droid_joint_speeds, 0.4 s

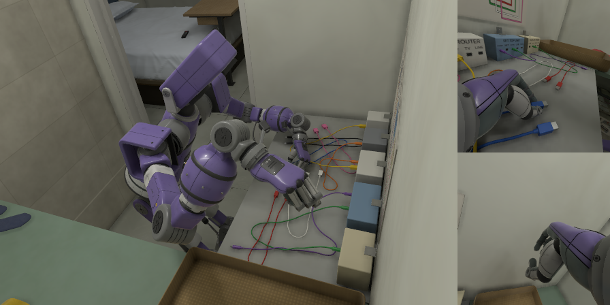R joints 114 51 -35 96 38 -97 45, 606 -368 447, 46 -6 -89, 78 -45 43, 10, tips 17 29 107, 18 65 108, 7 43 74, -10 41 66. L joints 35 46 -10 102 98 -73 -14, 404 174 13, -39 -56 -73, -78 62 -5, 4, tips 18 -33 125, 16 -59 125, 6 -44 74, -10 -40 66. Torso joints 398. Base. Camera 724 -865 1015, -39 68 -62, 91 38 -15

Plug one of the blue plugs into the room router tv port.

[0.00, 0.00, 0.00, 0.00, 0.00, 0.00, 0.00, 0.89, 0.000, 0.000, 0.000, 0.000, 0.000, 0.000, 0.000, 0.000, 0.000, 0.000, 0.000, 0.000, 0.00, 0.01, 0.01, 0.02, 0.01, 0.00, 0.03, 1.00, 0.000, -0.013, -0.003, 0.001, 0.012, -0.003, 0.000, 0.000, -0.009, 0.000, 0.000, -0.007, 0.000, 0.000, 0.000, 0.000]
